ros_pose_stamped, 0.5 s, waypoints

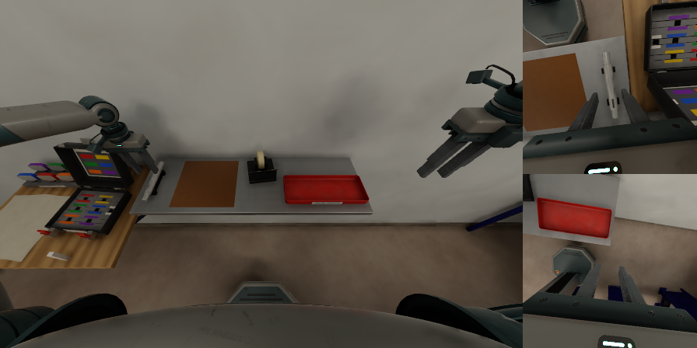R 410 -440 1165, 0 0 -100, 0 -100 0, 42. L 572 457 974, 0 0 -100, 0 100 0, 55. Base. Head 0 52. Camera 130 1 1509, 62 0 -79, 0 -100 0
right_pose: {position: {x: 0.4100, y: -0.4402, z: 1.1647}, orientation: {x: 1.000, y: 0.000, z: -0.002, w: 0.002}}
right_gripper: {position: 0.0424}
left_pose: {position: {x: 0.5725, y: 0.4567, z: 0.9739}, orientation: {x: 0.000, y: -1.000, z: 0.002, w: 0.001}}
left_gripper: {position: 0.0554}
base: {forward: 0.0000, left: 0.0000, turn_left: 0.000}
head: {pan: 0.000, tilt: 0.900}

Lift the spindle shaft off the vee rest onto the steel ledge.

right_pose: {position: {x: 0.4088, y: -0.4405, z: 1.1656}, orientation: {x: 1.000, y: 0.000, z: -0.002, w: 0.002}}
left_pose: {position: {x: 0.5709, y: 0.4617, z: 0.9706}, orientation: {x: 0.001, y: -1.000, z: -0.001, w: -0.001}}
base: {forward: 0.0000, left: -0.0001, turn_left: 0.000}
